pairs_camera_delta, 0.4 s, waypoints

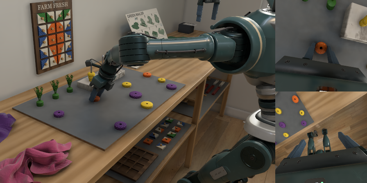R 326 -349 1332, -6 91 42, 74 -24 63, 110. L -182 22 1209, -42 72 55, 48 -34 81, 39. Base. Camera 1366, 6 -91 -42

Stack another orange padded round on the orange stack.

L: position x=+5 y=-49 z=-13 grip=-10 | base forward=+0 left=+0 turn_left=+0.0
